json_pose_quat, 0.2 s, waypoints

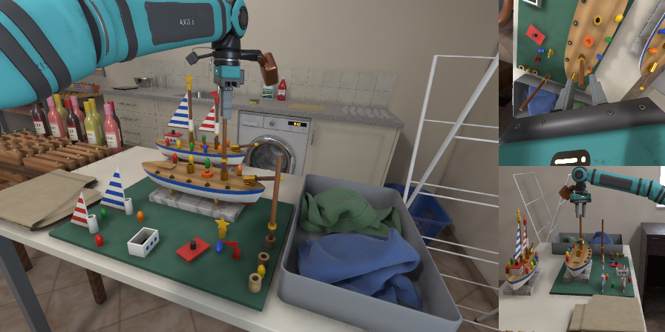R 856 -35 315, 0 0 -100, 77 64 0, 28. Base. Camera 276 -338 443, 86 33 -40, 38 -92 5
{"arm": {"position": [0.856, -0.035, 0.315], "rotation": [0.000, -0.424, -0.906, -0.002], "gripper": 0.028}, "base": [0.000, 0.000, 0.000]}

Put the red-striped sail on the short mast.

{"arm": {"position": [0.850, -0.028, 0.340], "rotation": [-0.004, -0.428, -0.904, 0.001]}}
